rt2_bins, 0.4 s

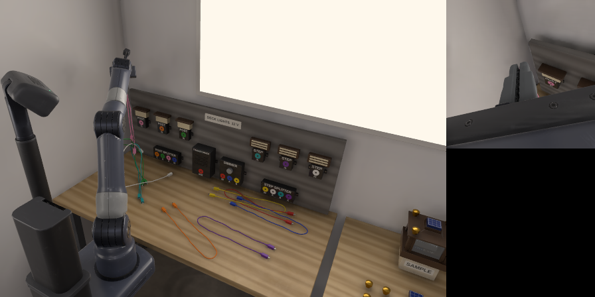R 616 397 539, 66 60 -44, 67 -74 0, 2. Base. Camera -561 -721 1037, 78 38 -49, 46 -89 4

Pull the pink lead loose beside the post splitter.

0 88 143 94 117 142 137 254 128 128 128
